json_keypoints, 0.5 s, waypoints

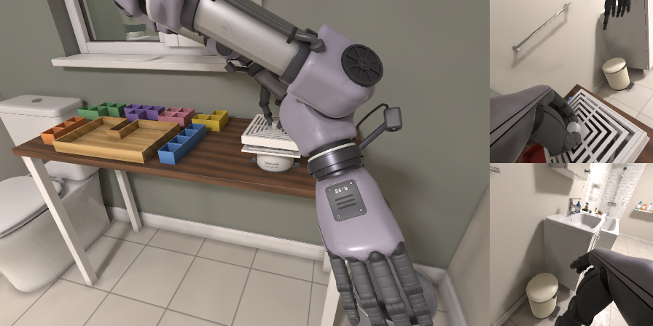R 606 -69 133, 41 15 -90, 35 -94 0, 96, tips 15 -12 123, 26 105 124, 5 106 125, -16 106 122, -40 102 103. L 303 327 132, 0 0 -100, -100 9 0, 15, tips 14 -32 124, 22 -61 126, 5 -62 125, -12 -43 56, -28 -40 51. Base. Camera 553 -344 427, -40 76 -51, 90 44 -3
{"right": {"points": [556.6, -87.2, 241.5, 585.6, -14.7, 133.4, 625.6, -123.6, 133.4], "thumb": [15.0, -12.1, 123.1], "index": [25.9, 105.4, 124.4], "middle": [5.0, 106.3, 125.3], "ring": [-16.1, 106.2, 121.7], "little": [-39.7, 102.0, 103.2]}, "left": {"points": [302.4, 327.1, 251.7, 285.4, 328.5, 131.7, 319.8, 325.4, 131.7], "thumb": [14.1, -31.6, 123.8], "index": [21.6, -60.5, 125.7], "middle": [5.0, -61.7, 125.0], "ring": [-11.8, -43.3, 55.6], "little": [-27.8, -40.4, 50.6]}, "base": [0.0, 0.0, 0.000]}

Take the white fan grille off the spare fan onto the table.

{"right": {"points": [556.7, -86.9, 241.5, 585.6, -14.4, 133.5, 625.7, -123.3, 133.4], "thumb": [15.0, -12.0, 123.1]}, "left": {"points": [281.6, 353.3, 291.0, 271.8, 354.1, 171.0, 291.9, 352.3, 171.0], "thumb": [21.1, -72.7, 101.8], "index": [19.6, -36.5, 114.6], "middle": [5.0, -40.7, 114.1], "ring": [-11.6, -43.4, 55.6], "little": [-27.6, -40.5, 50.4]}, "base": [-0.1, 0.1, 0.000]}
